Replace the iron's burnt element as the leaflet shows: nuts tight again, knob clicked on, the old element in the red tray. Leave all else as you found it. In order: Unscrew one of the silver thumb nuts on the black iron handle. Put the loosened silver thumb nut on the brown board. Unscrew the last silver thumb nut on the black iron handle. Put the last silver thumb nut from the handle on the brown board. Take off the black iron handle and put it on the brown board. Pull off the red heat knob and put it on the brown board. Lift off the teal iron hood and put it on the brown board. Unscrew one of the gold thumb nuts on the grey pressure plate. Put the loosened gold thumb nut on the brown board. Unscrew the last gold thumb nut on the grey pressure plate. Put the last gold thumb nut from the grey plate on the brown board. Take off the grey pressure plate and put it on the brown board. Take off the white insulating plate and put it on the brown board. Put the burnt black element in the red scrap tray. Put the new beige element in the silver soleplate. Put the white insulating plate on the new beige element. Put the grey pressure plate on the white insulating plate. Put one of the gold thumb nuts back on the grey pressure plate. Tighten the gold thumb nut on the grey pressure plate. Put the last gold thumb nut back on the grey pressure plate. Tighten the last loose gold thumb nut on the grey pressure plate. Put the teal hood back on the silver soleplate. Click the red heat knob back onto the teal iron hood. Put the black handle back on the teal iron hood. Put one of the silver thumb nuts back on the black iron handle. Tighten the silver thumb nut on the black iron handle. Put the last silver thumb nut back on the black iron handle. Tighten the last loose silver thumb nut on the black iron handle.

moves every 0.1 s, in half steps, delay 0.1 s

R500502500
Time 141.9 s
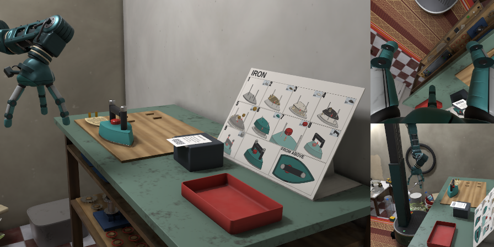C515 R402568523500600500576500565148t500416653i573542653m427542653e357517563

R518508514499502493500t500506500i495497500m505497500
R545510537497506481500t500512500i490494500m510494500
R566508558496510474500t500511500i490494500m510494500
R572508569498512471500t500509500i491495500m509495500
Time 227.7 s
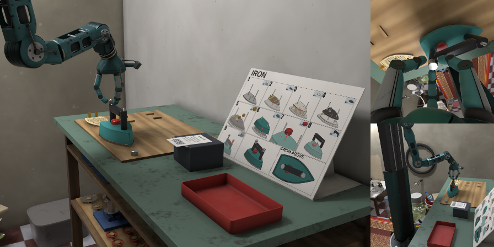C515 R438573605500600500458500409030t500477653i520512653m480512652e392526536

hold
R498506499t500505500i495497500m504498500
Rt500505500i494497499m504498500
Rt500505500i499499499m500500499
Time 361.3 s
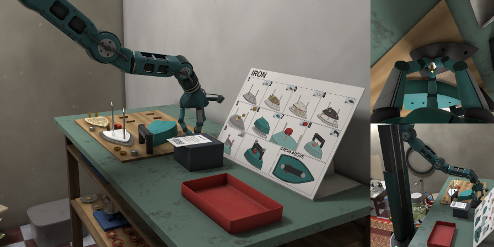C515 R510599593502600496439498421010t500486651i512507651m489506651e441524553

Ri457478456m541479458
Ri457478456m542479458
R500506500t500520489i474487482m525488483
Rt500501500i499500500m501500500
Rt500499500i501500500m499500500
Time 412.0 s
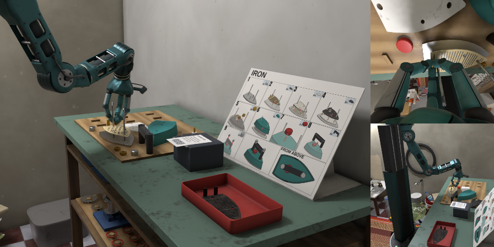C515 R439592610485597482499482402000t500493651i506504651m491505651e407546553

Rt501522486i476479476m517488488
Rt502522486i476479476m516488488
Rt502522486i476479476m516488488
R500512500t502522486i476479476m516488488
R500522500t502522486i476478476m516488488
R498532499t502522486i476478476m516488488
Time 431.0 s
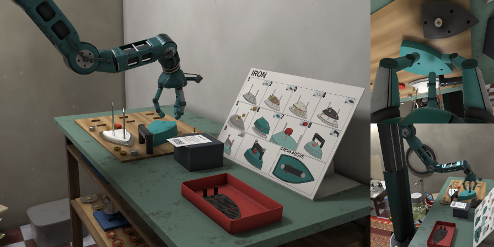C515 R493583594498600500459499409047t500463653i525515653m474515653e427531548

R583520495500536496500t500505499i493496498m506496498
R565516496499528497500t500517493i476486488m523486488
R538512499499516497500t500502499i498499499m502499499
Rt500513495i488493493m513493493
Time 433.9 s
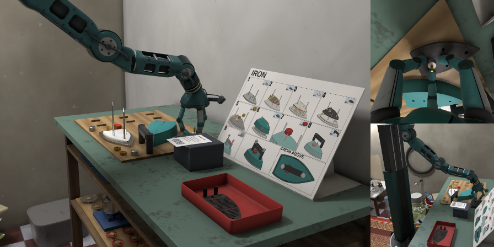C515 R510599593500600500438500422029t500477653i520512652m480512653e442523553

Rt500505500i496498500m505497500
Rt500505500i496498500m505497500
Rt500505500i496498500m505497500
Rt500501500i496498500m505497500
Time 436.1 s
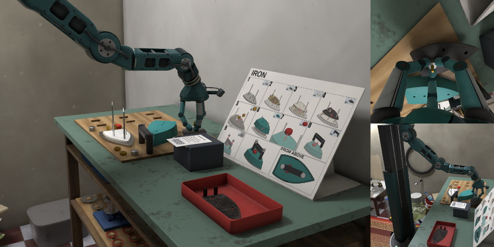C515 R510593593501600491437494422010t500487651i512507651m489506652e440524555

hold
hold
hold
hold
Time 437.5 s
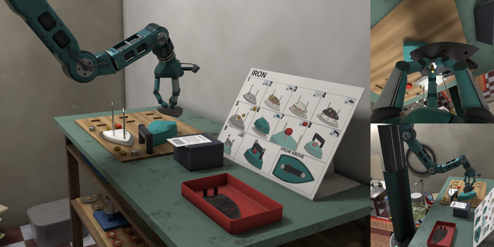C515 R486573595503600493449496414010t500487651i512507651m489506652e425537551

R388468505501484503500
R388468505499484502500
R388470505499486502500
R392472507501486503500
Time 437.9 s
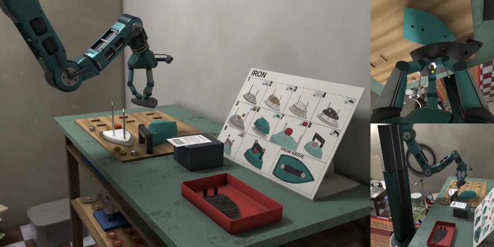C515 R464566596503600495459497409010t500487651i512507651m489506652e413544548

R402482504501488503500
R413496503499488502500
R438516501499490502500
R462528501
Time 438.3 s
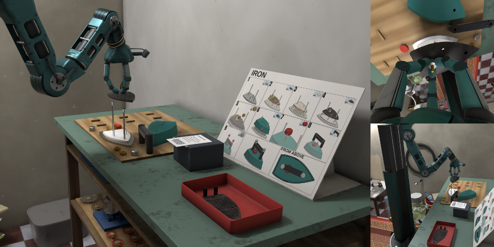C515 R445563598503600496467497406010t500487651i512507651m489506652e404547546

R482524501499498502500
R494510499499498502500
hold
R500502500
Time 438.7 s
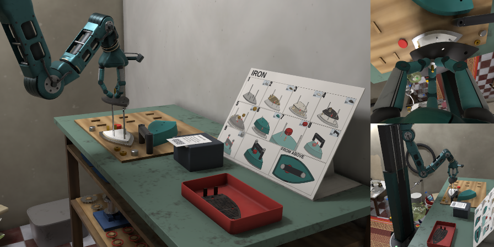C515 R442566598502600496469497405010t500487651i512507651m489506652e400549544

hold
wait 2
R500504500
R500508500
R500510500
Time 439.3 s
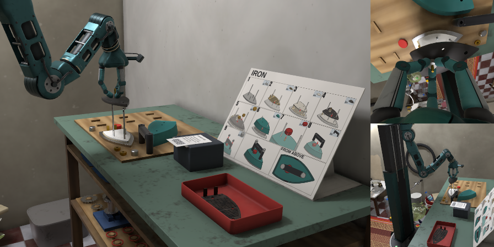C515 R442567598502600496469497405010t500487651i512507651m489506652e400549544

R498508499
R498508499
R498508499
R501508498
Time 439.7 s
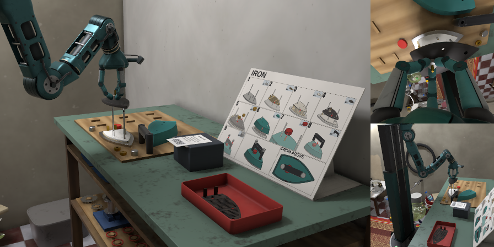C515 R441568598502600496469497405010t500487651i512507651m489506652e399549543

R501508498
hold
hold
hold
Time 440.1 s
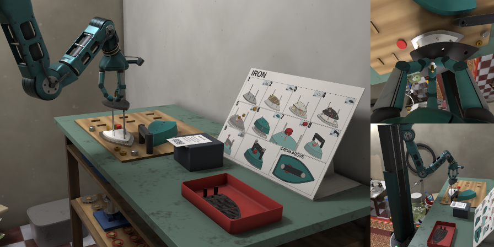C515 R442569598502600496469497405010t500487651i512507651m489506652e399549542

R500520500
R500540500
R498556499
R498560499
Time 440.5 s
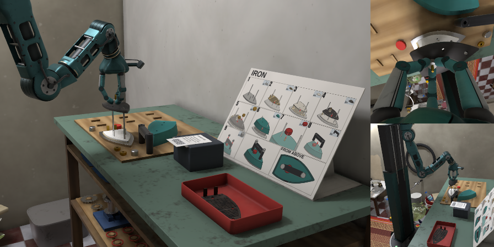C515 R442573598501600496469497405010t500487651i512507651m489506652e398550541

R498560499501500498500
R499554497
R498542499
R500532500
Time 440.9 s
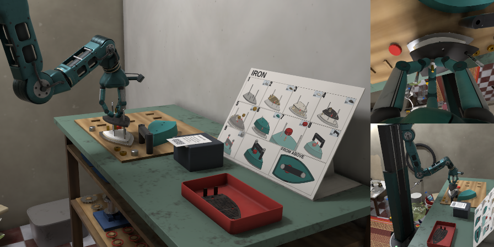C515 R442585598502600496469497405010t500487651i512507651m489506652e394551537

R500522500
R500514500t500536473i458476454m542475455
R498510499
R498512499
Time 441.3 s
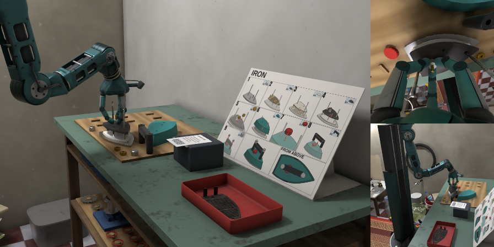C515 R442590598502600497469497405010t500487651i512507651m489506652e393551536

R499518497
R501522498
R500522500
R500518500
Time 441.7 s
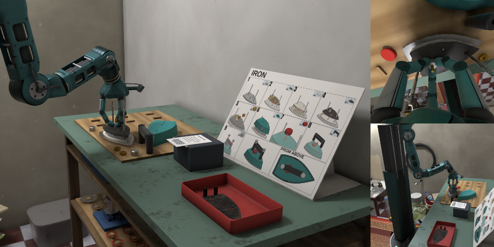C515 R442593598502600496469497405010t500487651i512507651m489506652e392551535

R498512499
hold
hold
R500500500
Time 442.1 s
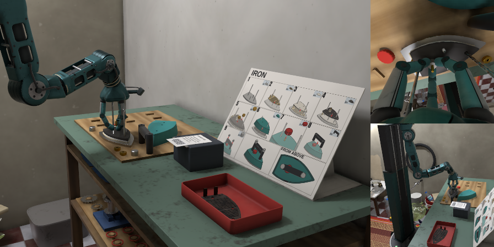C515 R441595598502600497469497405010t500487651i512507651m489506652e392551534

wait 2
R500506500t500520489i474485481m525485482
Rt500501500i499500500m501500500
Rt500499500i501500500m499500500
Rt500499500i501501500m499501500
Rt500499499i501500499m499500499
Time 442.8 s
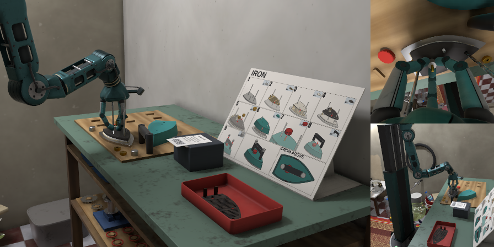C515 R442595598502600497469498405014t500484653i514508653m487507653e392551535

Rt500498499i501501499m499501499
Rt500492500i506504500m492504500
Rt500492500i507504500m492505500
Rt500495500i505503500m494503500
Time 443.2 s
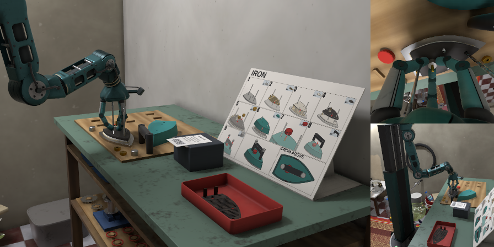C515 R442595598502600496469497405020t500481652i516509652m485509652e392551535

Rt500498500i502501500m498501500
hold
Rt500500501
Ri499499500m501499500
Rt500505498i493496497m508496497
Rt500499500i500500501m499500500
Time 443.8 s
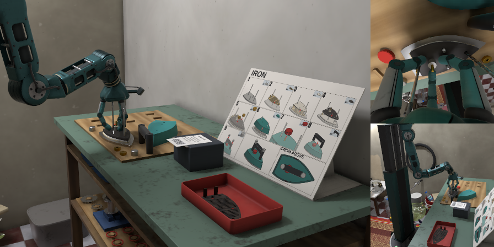C515 R442595598502600497469497405031t500476652i521512652m479512652e392551535

R500502500i502501501m498501501
R500490500e500484500
R500474500e500468500
R500460500e500456500
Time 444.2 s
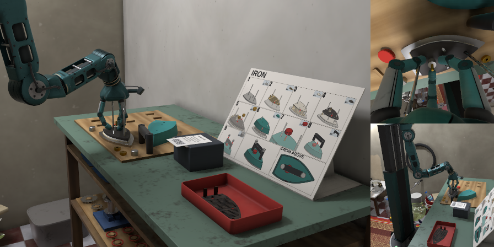C515 R441594598502600496469497405031t500476652i520512652m480512652e392550535

R500452500e502456501
R500452500e502456501
R500460500e500456500
R500464500e500456500
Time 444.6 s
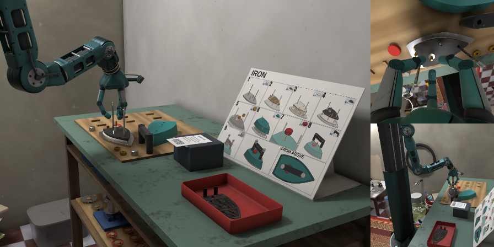C515 R441583598502600497469497405031t500476652i521512652m480512652e392541535

R500464500e500456500
R500464500e500456500
R500464500e500456500
R500472500e499456497
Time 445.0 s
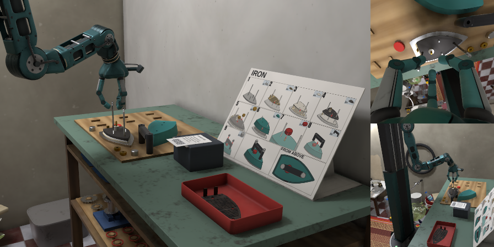C515 R441575598502600496469497405031t500476652i521512652m480512652e392532535

R500484500e499466497
hold
hold
hold
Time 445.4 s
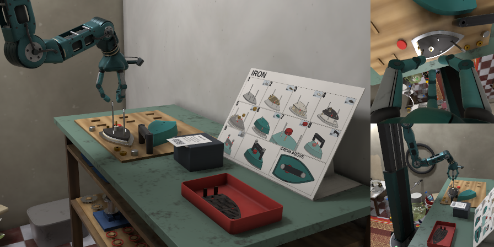C515 R441570598502600496469497405031t500476652i521512652m480512652e392525535

hold
hold
R505480483500502500500t500502499i498499499m503499499
R512460459502504501500t500506498i492495497m508495497
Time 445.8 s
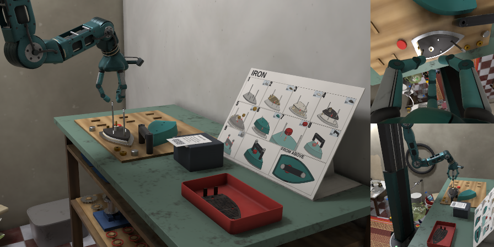C515 R441569598502600496469497405031t500476652i521512652m480512652e392526535

R518474429502506501500t500502500i497498499m503498499
R524504408502508501500t500506498i492495496m508495496
R528524397500508500500t500497502i504502502m495503502
R528534397500508500500t500497501m495503502
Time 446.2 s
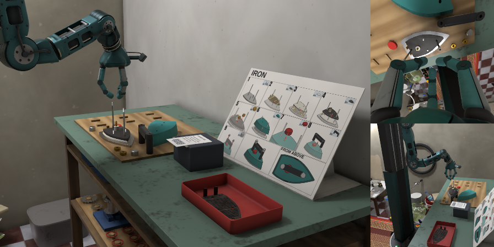C515 R446565582502600498465499406017t500481651i514508650m486508650e389526530

R528540398499506502500
R526544402501506503500
R525556410502508501500
R522572420500508500500
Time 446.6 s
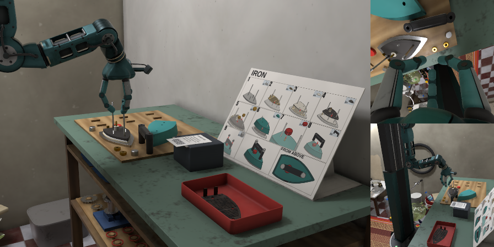C515 R451572562500600499460500408029t500477652i519511652m481511652e383527525

R516586439500506500500
R510590463500506500500
R505584483500506500500
R502570495
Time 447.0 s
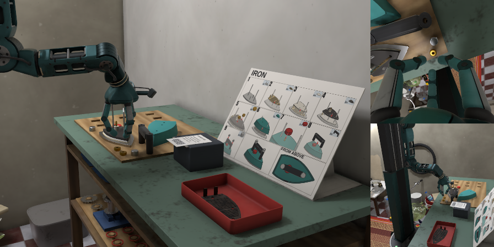C515 R454589550500600500456500410029t500477652i519511653m480511652e381527525

R501544498
hold
R500506500
R500504500500502500500
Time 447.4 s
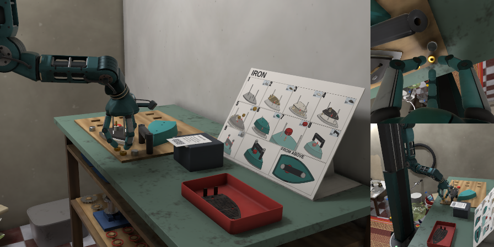C515 R455595550500600500455500411029t500477652i519511653m480511652e382527525

hold
R500506500
hold
hold
R499522502
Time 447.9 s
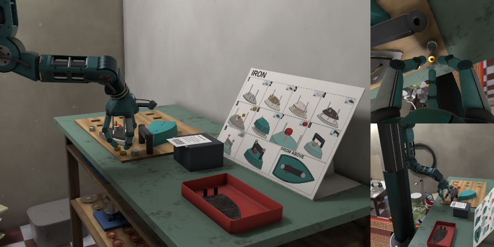C515 R455595550500600500454500411029t500477652i519511653m480511652e382527525

R499536502
R499538502
R500530500
R500520500
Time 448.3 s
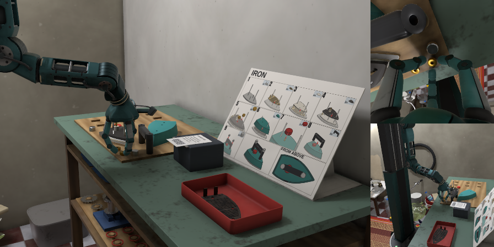C515 R454601550500600500454500411029t500477652i519511653m480511652e383527525

hold
hold
Rt500502500i498499500m502499500
R500508500t500504500i496498500m504498500
Rt500504500
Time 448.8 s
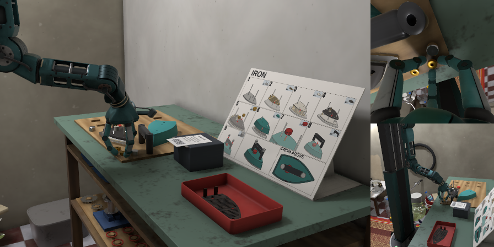C515 R454602550500600500454500411028t500477652i519511652m481511652e384527525

Rt500504500i496498500m504498500
Rt500504500i496498500m504498500
Rt500504500i496498500m504498500
Rt500503499i496498498m504498498
Rt500508495i489493493m511493493
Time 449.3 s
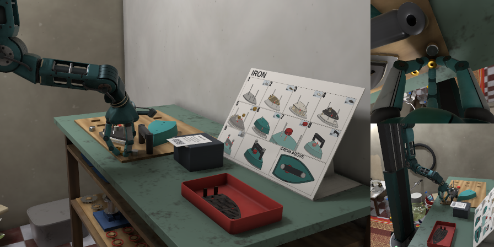C515 R454601550500600500454500411019t500482653i515509653m484509653e384527525

Rt500514492i482489488m518489488
R500502500t500515492i481489488m519489488
R500496500
R500486500
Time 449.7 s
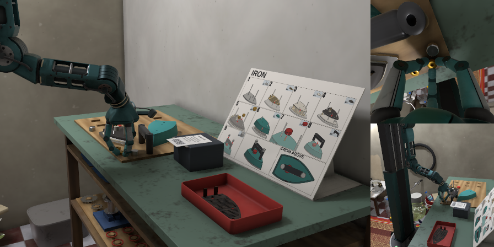C515 R454602550500600500454500411016t500483651i514508651m486508652e384527525

R500480500
R500486500
hold
hold
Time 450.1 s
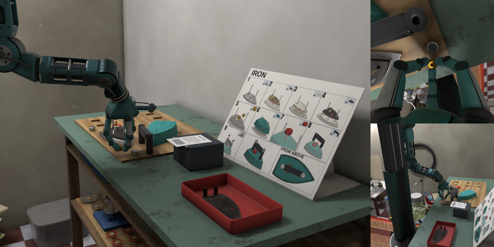C515 R454597550500600500454500411016t500484651i514508651m486508652e382527525

hold
R498472504500478500500
R495440511500456500500
R493422525501442498500
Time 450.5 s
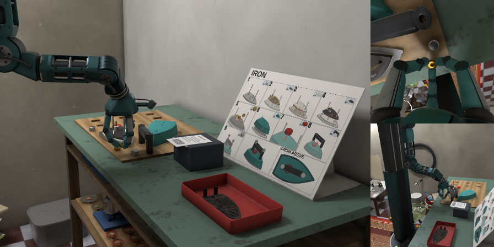C515 R454593551500600500463500407016t500484651i514508651m486508652e383527525

R487424540500438500500
R482432555499436502500
R476442568499436502500
R472454577499436502500
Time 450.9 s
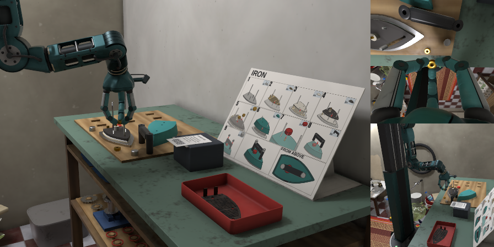C515 R451577560501600500506500400016t500484651i514508651m486508651e387527526

R470462583502436501500
R468470586501436503500
R468482586501436503500
R471516579501436503500
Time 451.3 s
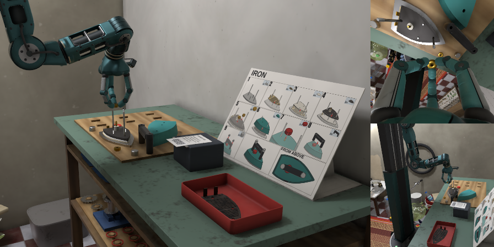C515 R444568579501600499554499416016t500484651i514508651m486508651e397525533

R475550566502438501500
R484572541502440501500
R493578516502446501500
R498570504502458501500
